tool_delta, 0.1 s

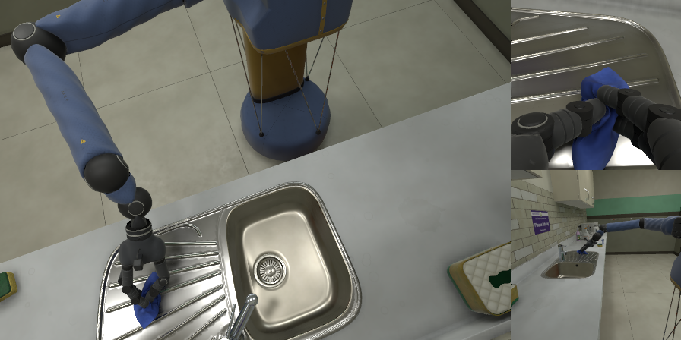R -333 845 3, -1 64 -77, -98 -17 -13, 0, tips 0 -1 175, 15 10 180, -15 27 175. Camera 1727, -6 92 38, 100 6 0

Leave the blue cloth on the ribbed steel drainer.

R486495516499501500501t500525484i500470485m500497499
